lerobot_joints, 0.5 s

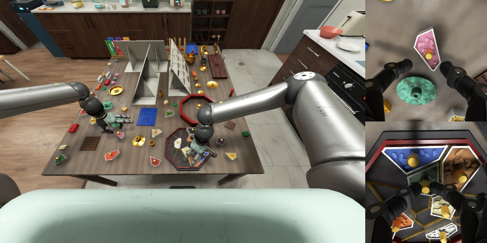R joints 85 23 -116 117 -65 -16 41, 371 -84 58, -2 2 -100, -76 65 2, 8, tips 0 -15 144, 23 79 145, 0 11 146, -23 78 145. L joints 95 60 -122 93 -60 1 71, 506 411 79, 2 -3 -100, -61 79 -3, 36, tips 0 28 145, 23 -102 129, 0 -26 146, -23 -102 129. Torso joints 790. Base. Head 0 56. Camera 127 2 725, 56 0 -83, 0 -100 0
{"right_j1.pos": 85.0, "right_j2.pos": 23.3, "right_j3.pos": -116.0, "right_j4.pos": 116.6, "right_j5.pos": -65.4, "right_j6.pos": -15.6, "right_j7.pos": 41.4, "right_grip.pos": 7, "right_thumb_x.pos": 0.0, "right_thumb_y.pos": -14.8, "right_thumb_z.pos": 144.5, "right_index_x.pos": 23.0, "right_index_y.pos": 79.3, "right_index_z.pos": 144.9, "right_middle_x.pos": 0.0, "right_middle_y.pos": 11.4, "right_middle_z.pos": 146.1, "right_ring_x.pos": -23.0, "right_ring_y.pos": 77.9, "right_ring_z.pos": 145.1, "left_j1.pos": 94.8, "left_j2.pos": 59.7, "left_j3.pos": -122.5, "left_j4.pos": 93.1, "left_j5.pos": -59.5, "left_j6.pos": 1.3, "left_j7.pos": 71.0, "left_grip.pos": 28, "left_thumb_x.pos": 0.0, "left_thumb_y.pos": 27.7, "left_thumb_z.pos": 144.7, "left_index_x.pos": 23.0, "left_index_y.pos": -102.3, "left_index_z.pos": 129.3, "left_middle_x.pos": 0.0, "left_middle_y.pos": -25.9, "left_middle_z.pos": 146.5, "left_ring_x.pos": -23.0, "left_ring_y.pos": -102.2, "left_ring_z.pos": 129.3, "t1.pos": 790.3, "forward.pos": 0.0, "left.pos": 0.0, "turn_left.pos": 0.0, "pan.pos": -0.1, "tilt.pos": 55.7}

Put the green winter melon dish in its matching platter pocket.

{"right_j1.pos": 84.8, "right_j2.pos": 23.3, "right_j3.pos": -116.1, "right_j4.pos": 116.4, "right_j5.pos": -65.2, "right_j6.pos": -15.8, "right_j7.pos": 41.2, "right_grip.pos": 9, "right_thumb_x.pos": 0.0, "right_thumb_y.pos": -15.8, "right_thumb_z.pos": 144.5, "right_index_x.pos": 23.0, "right_index_y.pos": 78.9, "right_index_z.pos": 145.1, "right_middle_x.pos": 0.0, "right_middle_y.pos": 12.6, "right_middle_z.pos": 146.3, "right_ring_x.pos": -23.0, "right_ring_y.pos": 77.8, "right_ring_z.pos": 145.2, "left_j1.pos": 90.7, "left_j2.pos": 58.1, "left_j3.pos": -122.7, "left_j4.pos": 90.3, "left_j5.pos": -56.2, "left_j6.pos": 0.3, "left_j7.pos": 70.2, "left_grip.pos": 18, "left_thumb_x.pos": 0.0, "left_thumb_y.pos": 21.4, "left_thumb_z.pos": 144.6, "left_index_x.pos": 23.0, "left_index_y.pos": -102.5, "left_index_z.pos": 129.0, "left_middle_x.pos": 0.0, "left_middle_y.pos": -18.1, "left_middle_z.pos": 146.5, "left_ring_x.pos": -23.0, "left_ring_y.pos": -102.5, "left_ring_z.pos": 129.1, "t1.pos": 790.3, "forward.pos": 0.0, "left.pos": 0.0, "turn_left.pos": 0.0, "pan.pos": 0.0, "tilt.pos": 55.6}
